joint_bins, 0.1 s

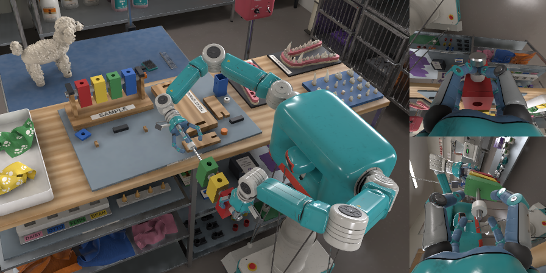R joints 83 82 -95 93 8 68 -79, 452 -245 171, -9 98 -18, -48 -20 -85, 63, tips 0 -38 123, 38 0 123, 0 38 123, -39 0 123. L joints 111 49 -93 106 -66 59 124, 426 57 123, 3 -27 -96, 64 74 -19, 36, tips 0 10 121, 10 0 123, 0 -40 122, -40 0 122. Torso joints 389. Base. Camera 949 737 1256, -36 -63 -69, -89 44 6

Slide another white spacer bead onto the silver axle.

128 128 128 126 128 130 128 129 128 128 128 128 128 128 128 128 128 128 128 128 128 128 128 128 128 128 128 43 128 128 128 128 128 128 128 128 128 128 128 128 128 128 128 128
